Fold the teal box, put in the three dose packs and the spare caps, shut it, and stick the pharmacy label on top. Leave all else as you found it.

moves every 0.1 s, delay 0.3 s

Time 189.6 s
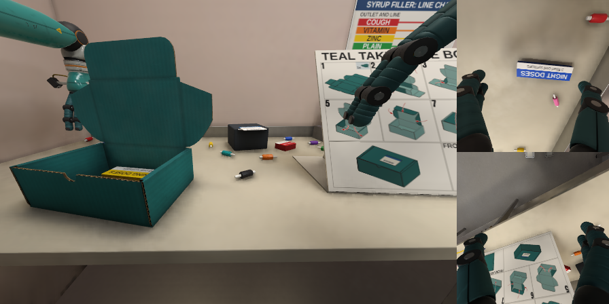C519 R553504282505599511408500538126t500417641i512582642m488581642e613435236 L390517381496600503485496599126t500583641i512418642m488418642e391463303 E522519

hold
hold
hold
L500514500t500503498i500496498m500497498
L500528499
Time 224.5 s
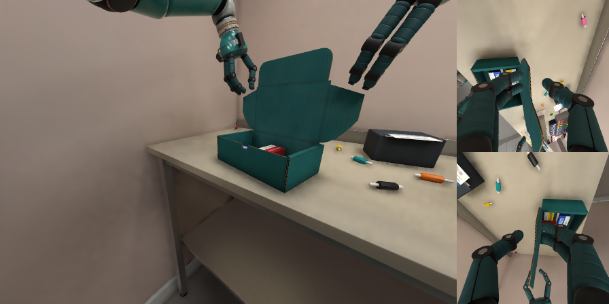C519 R560491321488590543423519439030t500476645i512523646m488523646e615441238 L516489381536593502576469557030t500524645i512477646m488477647e458457319 E522519

R494514503 L501515498501500499500
R494514503 L502514497501500499500
R496510503500500499500 L501512498
R498505502
hold
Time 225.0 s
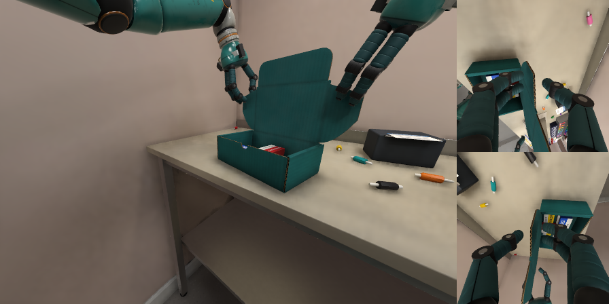C519 R557497323490589544423520440030t500476645i512523646m488523646e613443241 L516496380537593503575468557030t500524645i512477646m488477647e453464320 E522519

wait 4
R499500500
hold
hold
hold
Rt500505500i500496500m500495500 Lt500496500i500505500m500505500
hold
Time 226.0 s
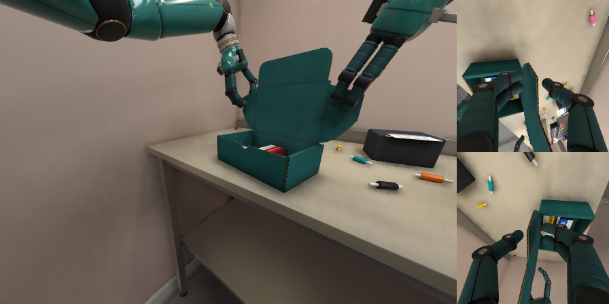C519 R555500323491589544423521440030t500476645i512523646m488523646e612445243 L517499380538593503575467557030t500524645i512477646m488477647e452466321 E522519

Rt500505500i500496500m500495500 Lt500496500i500505500m500505500
Rt500505500i500496500m500495500 Lt500496500i500505500m500505500
Rt500505500i500496500m500495500 Lt500496500i500505500m500505500
Rt500505500i500496500m500495500 Lt500496500i500505500m500505500
Rt500505500i500496500m500495500 Lt500496500i500505500m500505500
Rt500505500i500496500m500495500 Lt500496500i500505500m500505500
